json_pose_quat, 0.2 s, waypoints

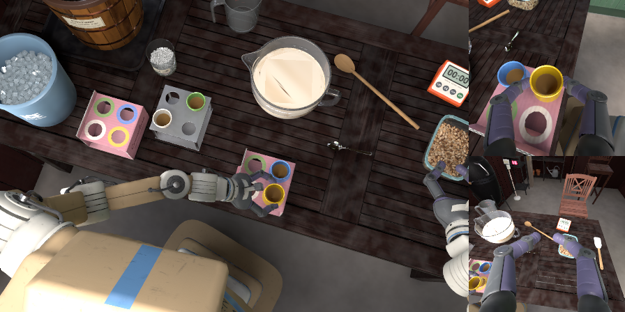R 550 -320 471, 81 30 -50, 35 -94 0, 20, tips 0 -19 146, 0 18 147. L 378 -33 142, 42 -62 -66, -82 -57 0, 46, tips 0 31 146, 0 -32 147. Base. Camera 155 -59 1389, 20 13 -97, 52 -85 -1
{"right": {"position": [0.550, -0.320, 0.471], "rotation": [0.088, -0.852, -0.152, -0.493], "gripper": 0.020, "thumb": [0.000, -0.019, 0.146], "index": [0.000, 0.018, 0.147]}, "left": {"position": [0.378, -0.033, 0.142], "rotation": [0.193, 0.807, -0.423, 0.364], "gripper": 0.046, "thumb": [0.000, 0.031, 0.146], "index": [0.000, -0.032, 0.147]}, "base": [0.000, 0.000, 0.000]}

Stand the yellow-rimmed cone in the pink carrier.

{"right": {"position": [0.550, -0.319, 0.471], "rotation": [0.087, -0.852, -0.152, -0.493]}, "left": {"position": [0.378, -0.034, 0.129], "rotation": [0.192, 0.807, -0.423, 0.364], "gripper": 0.031, "thumb": [0.000, 0.025, 0.145], "index": [0.000, -0.023, 0.145]}}
